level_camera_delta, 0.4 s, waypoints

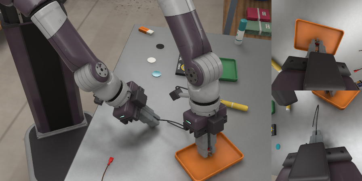R 48 623 550, 67 74 3, -17 20 -96, 4. L 177 627 458, 14 96 -22, -85 0 -53, 14. Camera 646, 0 68 73, 100 0 0

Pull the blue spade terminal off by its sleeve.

R500501500500500500520 L499502500500500500514
